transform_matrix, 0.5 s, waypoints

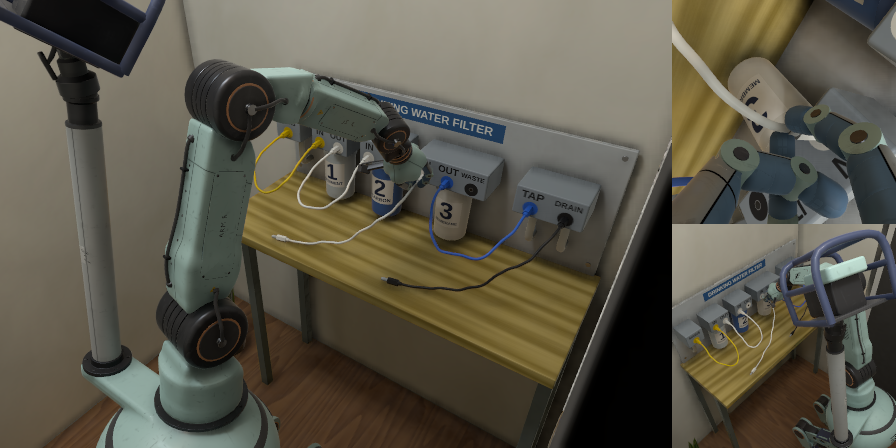R 547 -99 194, 60 -1 -80, 80 1 60, 17, tips 0 28 103, 10 4 148, -10 4 148. Base. Camera -407 -548 821, 66 47 -58, 57 -82 -1
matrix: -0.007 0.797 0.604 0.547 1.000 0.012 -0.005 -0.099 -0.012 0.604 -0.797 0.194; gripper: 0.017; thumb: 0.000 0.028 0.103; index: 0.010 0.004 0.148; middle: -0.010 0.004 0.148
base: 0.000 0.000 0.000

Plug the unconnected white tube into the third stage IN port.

matrix: -0.007 0.798 0.603 0.553 1.000 0.012 -0.005 -0.099 -0.011 0.603 -0.798 0.196; gripper: 0.013; index: -0.007 -0.002 0.138; middle: 0.007 -0.001 0.139
